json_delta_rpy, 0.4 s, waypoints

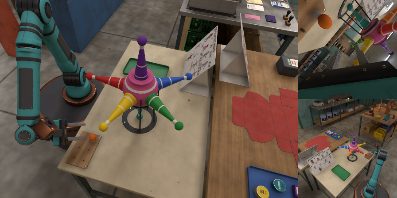R 83 -618 139, 98 -21 -7, 21 79 58, 48. Base. Camera 179 -1126 928, 25 59 -77, 94 -33 6

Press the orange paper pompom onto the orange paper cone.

{"arm": {"position": {"x": -16.4, "y": 28.1, "z": -69.5}, "rotation": {"roll": -26.3, "pitch": 19.8, "yaw": -5.2}}, "base": {"forward": 0.1, "left": 0.1, "turn_left": 0.0}}
